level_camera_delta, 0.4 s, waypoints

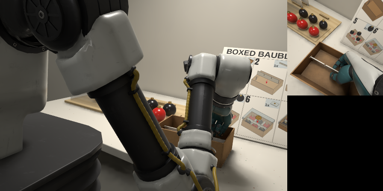R 158 286 668, -38 92 -8, 42 25 87, 6, tips 15 32 125, 16 61 125, 6 45 71, -10 41 63, -22 40 57. Base. Camera 315, 1 25 97, 100 -5 0

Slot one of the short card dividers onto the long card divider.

R500434498525508497501t500500500i500500500m500499503r500499503l501499503 B500500500
